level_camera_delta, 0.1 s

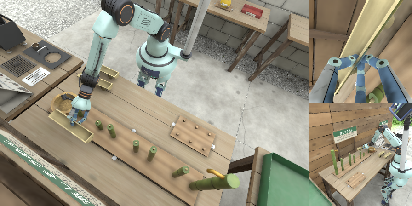R -341 760 322, -33 64 -69, 41 76 51, 0, tips 0 -11 146, 5 4 146, -5 4 145. Base. Camera 891, 9 84 53, 99 -11 0

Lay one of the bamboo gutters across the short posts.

R525473528501499500521t500521487i475486479m526484479 B500500500
